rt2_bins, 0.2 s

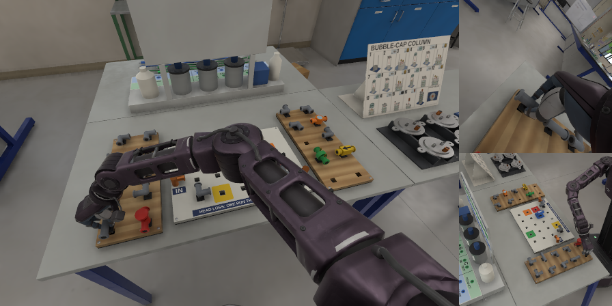R 430 236 48, 0 0 -100, 1 100 0, 8, tips 13 22 105, 13 48 106, 6 37 60, -8 34 53, -18 33 48. Base. Head -15 47. Camera 128 -21 568, 65 -17 -74, -25 -97 0

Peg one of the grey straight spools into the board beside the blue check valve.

0 129 125 150 128 128 113 255 128 128 128 128 128 128 128 128 128 128 128 128 128 128 128 128 128 128 128 128
